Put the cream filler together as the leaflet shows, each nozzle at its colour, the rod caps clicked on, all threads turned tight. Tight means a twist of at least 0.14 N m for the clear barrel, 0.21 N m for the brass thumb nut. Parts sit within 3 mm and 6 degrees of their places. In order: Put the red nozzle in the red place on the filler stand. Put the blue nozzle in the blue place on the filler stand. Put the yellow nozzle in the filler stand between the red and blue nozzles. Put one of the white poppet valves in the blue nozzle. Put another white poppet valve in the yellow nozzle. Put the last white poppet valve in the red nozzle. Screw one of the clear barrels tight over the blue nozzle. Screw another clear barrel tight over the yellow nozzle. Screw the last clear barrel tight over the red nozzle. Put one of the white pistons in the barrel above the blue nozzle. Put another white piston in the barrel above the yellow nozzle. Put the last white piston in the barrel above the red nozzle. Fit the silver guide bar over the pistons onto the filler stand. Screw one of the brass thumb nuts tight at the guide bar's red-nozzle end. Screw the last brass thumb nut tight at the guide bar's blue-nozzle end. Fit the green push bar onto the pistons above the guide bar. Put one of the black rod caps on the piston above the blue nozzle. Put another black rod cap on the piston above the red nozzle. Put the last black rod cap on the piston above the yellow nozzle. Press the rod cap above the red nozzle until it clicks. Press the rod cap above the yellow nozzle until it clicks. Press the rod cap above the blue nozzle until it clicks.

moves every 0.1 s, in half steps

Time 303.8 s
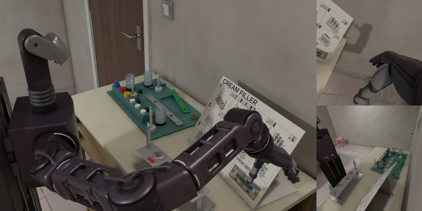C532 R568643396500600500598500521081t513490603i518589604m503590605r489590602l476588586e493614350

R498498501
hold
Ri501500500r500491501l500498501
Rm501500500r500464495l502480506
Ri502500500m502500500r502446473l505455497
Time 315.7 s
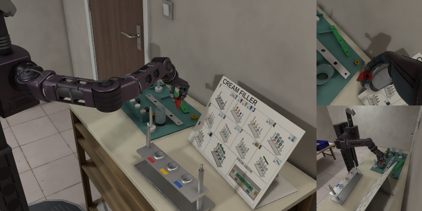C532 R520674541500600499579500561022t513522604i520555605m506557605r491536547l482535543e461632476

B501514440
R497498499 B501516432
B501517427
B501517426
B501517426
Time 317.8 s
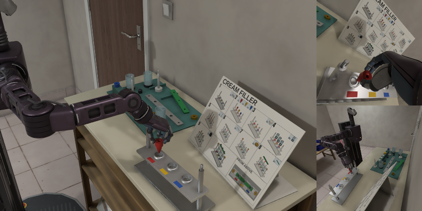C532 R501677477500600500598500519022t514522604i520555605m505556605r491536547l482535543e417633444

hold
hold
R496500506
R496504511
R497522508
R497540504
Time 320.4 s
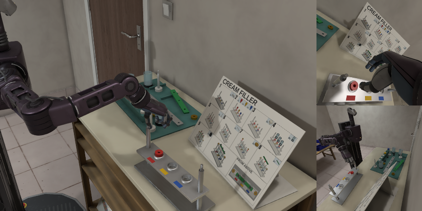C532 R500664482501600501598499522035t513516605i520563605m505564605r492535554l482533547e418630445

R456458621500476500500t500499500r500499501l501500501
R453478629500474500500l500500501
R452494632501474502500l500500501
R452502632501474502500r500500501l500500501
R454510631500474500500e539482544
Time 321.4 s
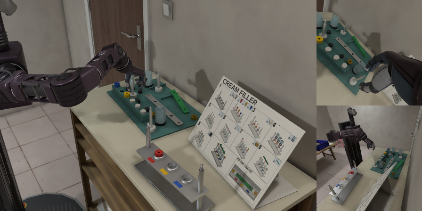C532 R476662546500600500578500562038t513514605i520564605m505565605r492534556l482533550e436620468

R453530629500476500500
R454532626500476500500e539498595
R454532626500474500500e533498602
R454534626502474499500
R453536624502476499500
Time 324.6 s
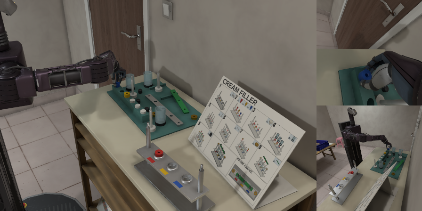C532 R447700628500600500533500594024t513520605i520557605m505557605r492534556l482533550e441641540

Rt500506499i500499500m500499499r500500499
Rt501514497i499499500m500498499r500500498l501500498
Rt501517496i499498499m500495498r500500497
Rt501511497
R498490501i499494499m500493498r500500498l501500498
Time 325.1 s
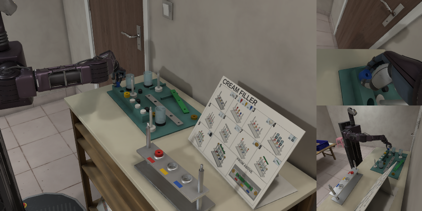C532 R447700628500600500533500594022t513523604i520558605m506557605r492534553l482533548e441641540

R498446501r500500498
R500396500i499494499r500500498l500500498
R502370490500502500500
R508380474500506500500i500495498r500500498l500500498
R523420436500514500500t501512497r500500498
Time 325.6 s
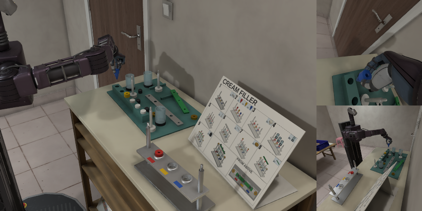C532 R448681627500600500534500594022t513522604i520556606m506556605r492534551l482533546e442628536

R542460398500524500500t501514497m499493498r500500498l500500498e525460404
R551486376500530500500i499494498r500501498e524472384
R555492369500534500500t501516496m499492497l500501499e517478383
R551494371498534501500t501515496l500501499
R551494371498532501500r499501499
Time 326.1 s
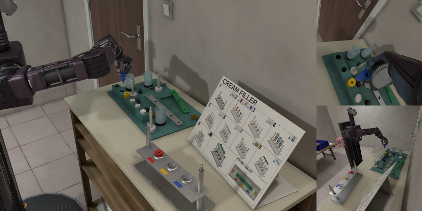C532 R460672598501600501556499583021t513523605i520556605m505556605r492535548l482534544e447621510

R551496371498532501500l500501499
R551496371498532501500
R551496371498532501500
R552496373500532500500
R550496374500532500500
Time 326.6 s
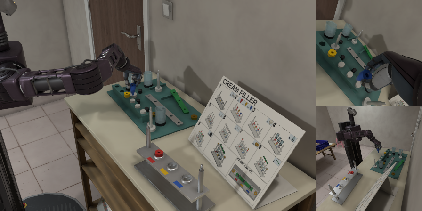C532 R474671565500600501576499564021t513523605i520556605m505556605r491535547l482535543e444622483

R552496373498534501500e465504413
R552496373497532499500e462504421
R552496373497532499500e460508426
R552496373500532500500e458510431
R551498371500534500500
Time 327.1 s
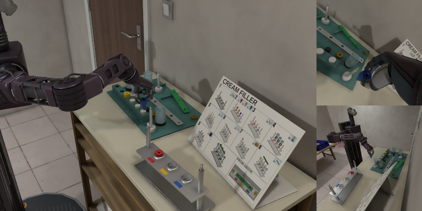C532 R487670533500600501591500541021t513523605i520556605m505556605r491535547l482535543e434624463

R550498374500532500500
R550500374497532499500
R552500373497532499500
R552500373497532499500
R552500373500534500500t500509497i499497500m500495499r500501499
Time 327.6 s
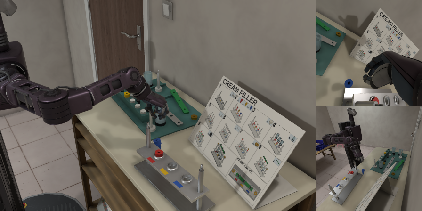C532 R501671501500600500599500514002t514535601i519551603m505550603r491535547l482535543e426628453

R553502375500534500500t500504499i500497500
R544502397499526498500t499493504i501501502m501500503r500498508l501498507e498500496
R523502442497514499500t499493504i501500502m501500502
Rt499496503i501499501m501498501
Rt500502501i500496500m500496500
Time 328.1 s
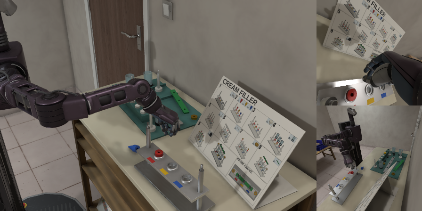C532 R509671481500600500600500496005t513532604i520550605m506548605r491533555l482533549e425629451

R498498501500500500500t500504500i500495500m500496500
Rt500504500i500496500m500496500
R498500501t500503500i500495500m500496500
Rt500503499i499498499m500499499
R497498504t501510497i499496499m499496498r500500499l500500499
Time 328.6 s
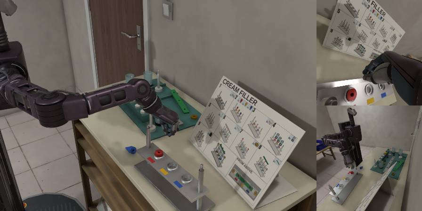C532 R509671481500600500600500496000t513535605i520544606m506543605r491534555l482533550e425629451

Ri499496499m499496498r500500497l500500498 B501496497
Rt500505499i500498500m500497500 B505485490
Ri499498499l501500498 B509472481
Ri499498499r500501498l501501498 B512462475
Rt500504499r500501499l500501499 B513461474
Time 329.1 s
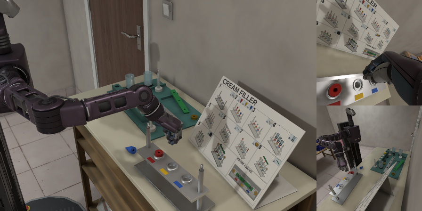C532 R512671465500600500600500492000t513537605i520544605m506543606r491534552l482533547e427629439

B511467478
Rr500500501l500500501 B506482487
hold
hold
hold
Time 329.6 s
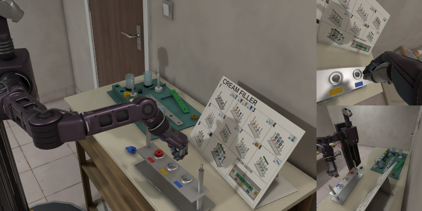C532 R515671450500600500599500488000t513536605i520544605m506543606r491534552l482534547e428629428

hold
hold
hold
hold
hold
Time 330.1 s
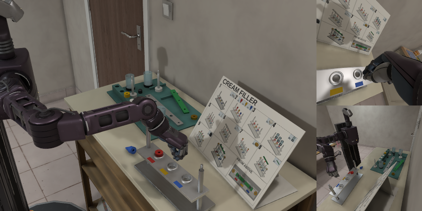C532 R515671450500600500599501487000t513536605i520544605m506543606r491534552l482534547e428629428

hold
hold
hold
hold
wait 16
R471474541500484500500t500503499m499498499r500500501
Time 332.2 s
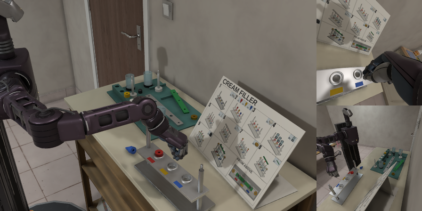C532 R515671450500600500599500487000t513536605i520544605m506543606r491534552l482534547e428629428

R445452580499466498500t500496500i501504501m500505500l500500501
R424440605499456498500t500484500i501514501m501515500r500500502
R421450609500454500500t500478500i500517500m500522500l500500501
R420458611501452502500t500480499i500518499r500500502l500500501
R421466613501450502500i499511499
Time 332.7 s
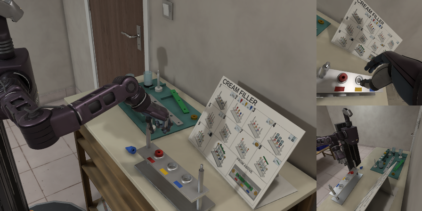C532 R499660472501600500598499521031t513518605i520560606m506562606r491534555l482534549e424627425

R420478616500450500500e503482505
R419490618501450502500
R420508616507450505500
R425532607514452511500
R438568588519460516500
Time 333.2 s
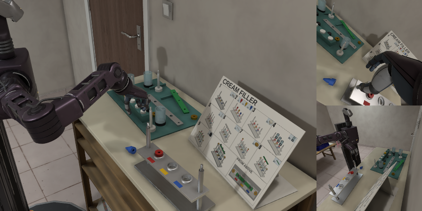C532 R480660500498600503581500558040t513513604i520565605m505565606r491534555l482534549e427625428

R455602564519472516500
R475626536519484516500
R490636516519492516500e503546496
R497640504519498516500
R500632500516500515500
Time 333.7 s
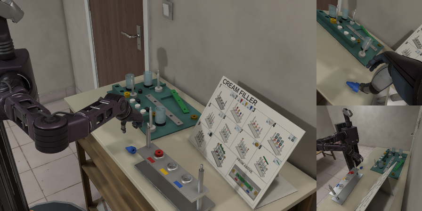C532 R474689509483597517572500569040t513513604i520565605m505566606r491534555l482534549e430635429

R499588498511502508500
hold
R498504501
hold
hold
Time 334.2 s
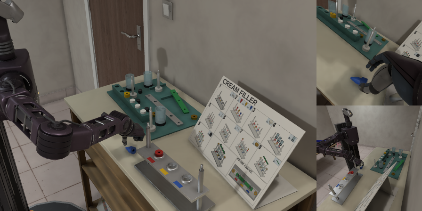C532 R474700508480595522573500569040t513513604i520565605m505566606r491534555l482534549e431640429

hold
hold
R497498504
hold
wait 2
R503528496501500502500
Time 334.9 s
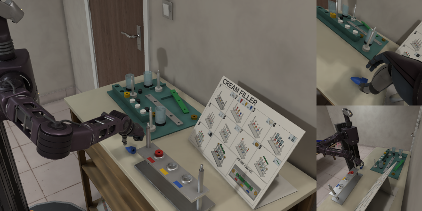C532 R473700509480595522573500569040t513513604i520565605m505566606r491534555l482534549e431640429

R505554493501502502500t500501500m500499499l501499501
R505556493t500506500i500497500m500496499r500500499l501499500
R505538496t500505501i500495500m500495500r500499500l501499501
R502518499t500504500
R498506501t500504500i500495500m500496500
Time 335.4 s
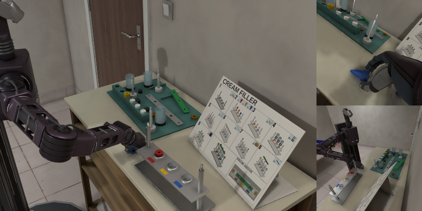C532 R475710507479595523573500568031t513517605i520561605m505561605r492533555l482532550e432643431

Rt500504500i500495500m500495500
Rt500504500i500495500m500495500r500501500
Rt500504500i500495500m500495500
Rt500501500i500499500m500499500
Rt500508498i500497499m500497498r500500499l500501499
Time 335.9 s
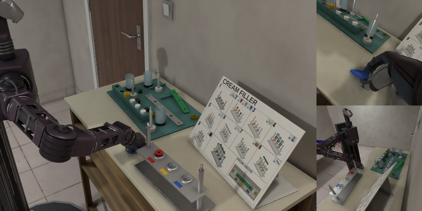C532 R475710507479595523573500568024t513520605i520556606m505556606r492534556l482532550e432643431

Rt501514496i499495498m500495497r500500497l500500498
Rt501517495i499493498m500493497
R498496501l501500498
R497478504i499491498m499492498r500500498l501500498
R495452504r500500498
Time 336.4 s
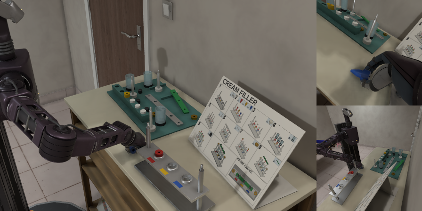C532 R475709507479595523573500568022t513522604i520557605m505557605r492534553l483533548e432643430

R494414501r500500498l500500498e483468484
R495382494e475458481
R499366485496500497500m500492497r500500498l500500498e472456478
R504366476490502494500e477460484
R512370465475506485500e481456489
